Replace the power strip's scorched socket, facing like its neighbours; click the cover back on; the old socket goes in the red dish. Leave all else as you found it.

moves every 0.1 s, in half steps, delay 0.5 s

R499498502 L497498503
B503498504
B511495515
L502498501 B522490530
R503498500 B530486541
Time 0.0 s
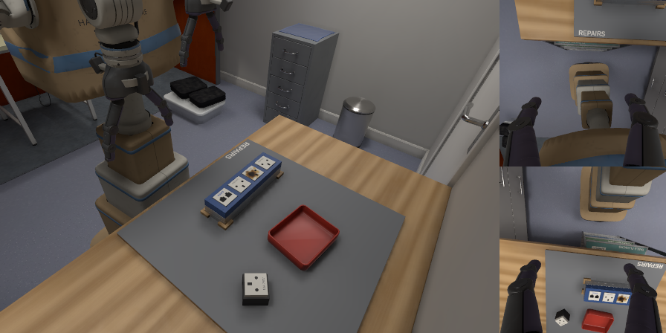C541 R452583365500600500554500584126t500426646i500574647e406496341 L475565435500600500446500416126t500575646i500426647e498487484

B534484546
B533485544
B528487538
B518491525
hold
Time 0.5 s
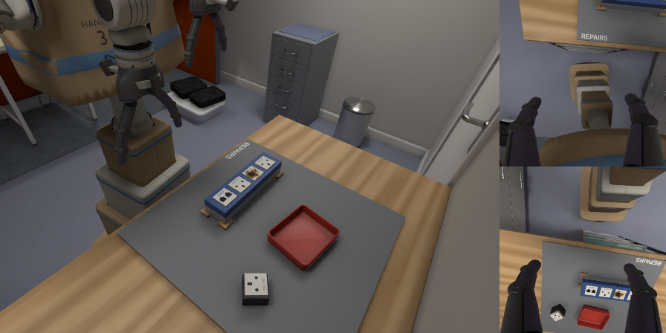C541 R461583362500600500549500587126t500426646i500574647e414497337 L479565434500600500451500413126t500575646i500426647e499487484

hold
hold
hold
hold
Lt500498501i500501501
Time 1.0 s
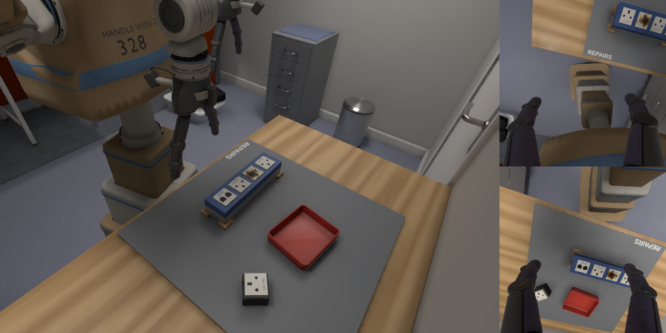C541 R481583357500600500538500593126t500426646i500574647e439496326 L491565430500600500462500407126t500575646i500426647e504486483

R497496503 L497498503t500476508i500508504
Lt500443510i500530509
Lt500416498i500551509
Lt500411478i500551506
Lt500441476
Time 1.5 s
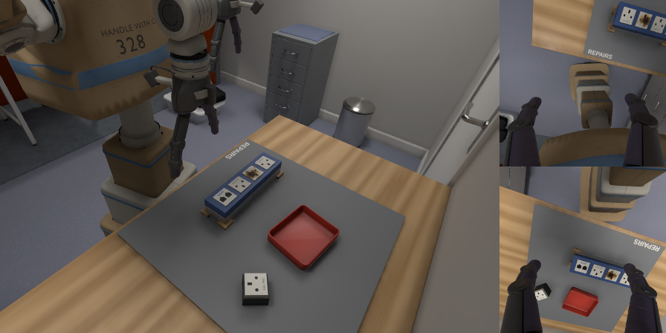C541 R481583357500600500538500593126t500426646i500574647e440496326 L491565430500600500462500407126t500575646i500426647e504487483

Lt500472484i500517499
Lt500485490i500516499
Lt500493494i500525494
Lt500505499i500527481
Lt500515501i500523462
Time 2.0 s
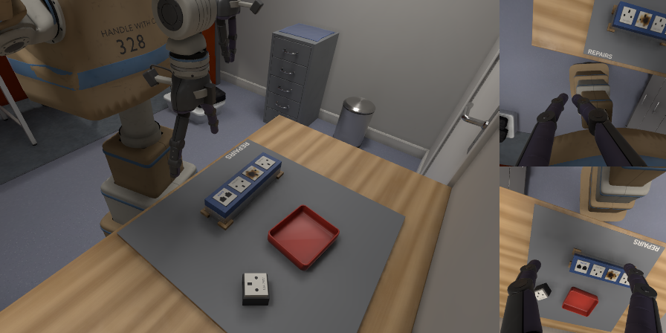C541 R481583357500600500538500593126t500426646i500574647e440496326 L490565430500600500462500408000t500481645i500471657e504486483

Lt500520502i500514455
Lt500519503
Lt500511501i500508479
Lt500505500
Lt500502500i500500497
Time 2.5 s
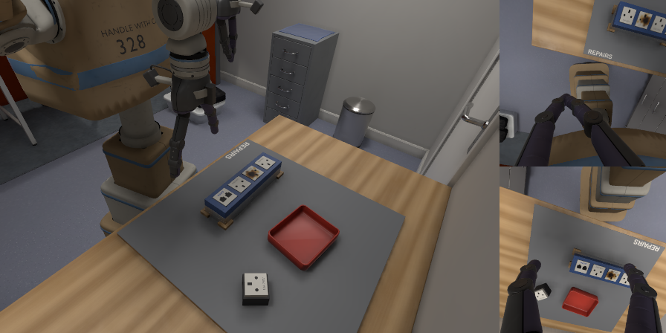C541 R481583357500600500538500593126t500426646i500574647e440496326 L490565430500600500462500408000t500481643i500474652e504486483

R502500504500496500500t500508500i500492500 L500502497499496502500i500501496
R510508506501480496500t500512500i500488500 L507514480496486505500t500499500e501504493
R521516510501468493500t500511500i500489500 L515524460491474508500t500499500e507514485
R525518511501462493500t500509499i500490499 L519530450489468509500t500499501i500501499
R524518512501460493500t500506500i500489500 L518534447488466511500
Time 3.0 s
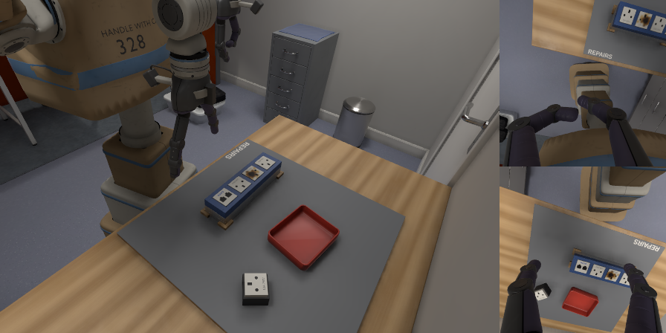C541 R481583357500600500538500593126t500426646i500574647e440496326 L490565430500600500462500408000t500501645i500487613e504486483

R524520512502460494500t500505500i500489500 L517534449488466511500i500501499
R522518511501460493500t500506500i500488500 L517534449488464511500
R522518511501462493500t500507500i500489500 L517532449488464511500
R524518512502462491500t500508500i500496500 L518534447487466510500
R524520512504460493500t500508500i500496500 L518534447487466510500
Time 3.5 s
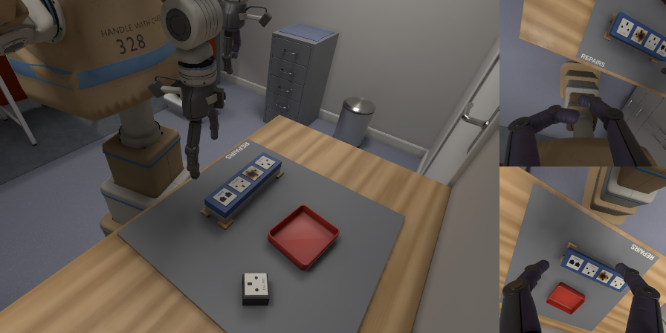C541 R485586359504600501516498599102t500440646i500558647e442498326 L493571421494600494480493402000t500500646i500488609e505489480

R525518511502460491500t500508500 L518534447489464509500
R525518511501460493500t500502500i500489499 L517534446488464511500
R524518512501460493500t500497500i500499500e515510510 L517534446488466511500
R524520512501462493500t500502500i500501500e515510510 L517534449487466510500
R524518512502462491500 L517534449488466508500
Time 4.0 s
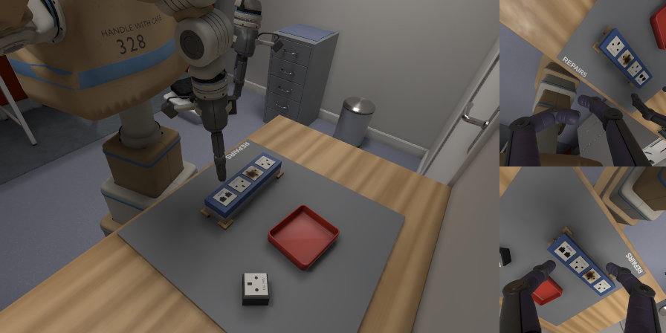C541 R492592361508599505481496598078t500450646i500545647e445501327 L498580407488598482512483402000t500500646i500488608e510500474

R524518512504462493500 L517532449488464511500
R523518509502460494500 L515532448488464511500
R525520511501460493500 L517534449488466511500
R522516511501464493500 L517534449488466508500
R512508508501480496500 L516530453488468508500
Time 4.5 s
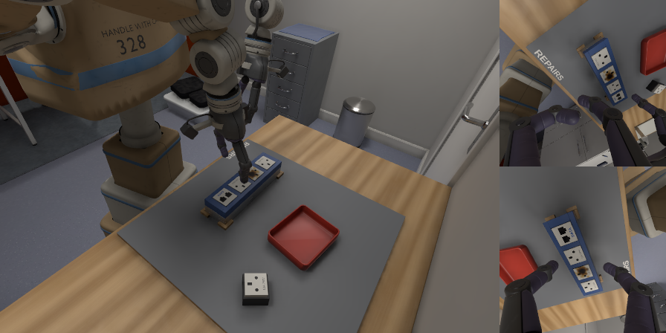C541 R499598364512599510447497585070t500455646i500541647e449505328 L503590392486594469543477413000t500500646i500488608e513512469

R503502505500492497500 L509524461491474508500
L505512478495484503500
L501502496497494500500
R497496503500500500500
hold
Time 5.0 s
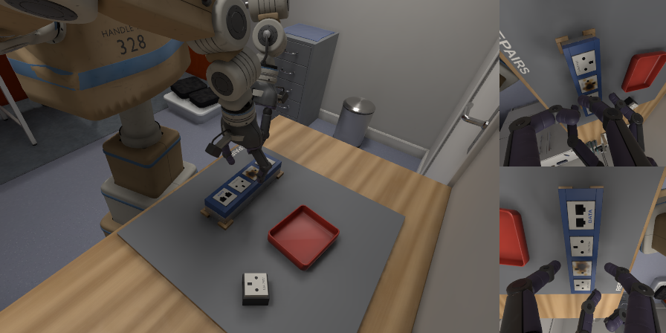C541 R505603366512598516422499563068t500457646i500542647e453509330 L508599378489589456570476433000t500500646i500488608e513524463

hold
hold
hold
L496496505
R499494504 L496494505
